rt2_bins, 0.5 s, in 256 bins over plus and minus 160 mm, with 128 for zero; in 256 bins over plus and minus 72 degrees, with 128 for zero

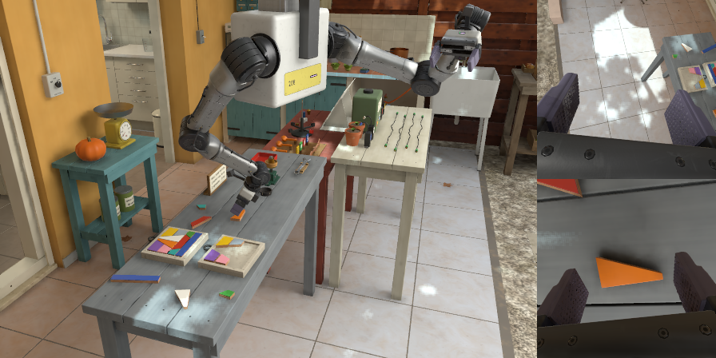R -198 -19 912, -46 -21 -86, -42 91 0, 94. L 517 105 1542, 1 -82 -57, -100 0 -1, 94. Base. Camera 946 -1262 1801, -57 71 -42, 78 62 -1

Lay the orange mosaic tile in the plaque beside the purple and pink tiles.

0 128 128 111 128 127 128 106 128 128 128 128 128 128 0 128 128 128
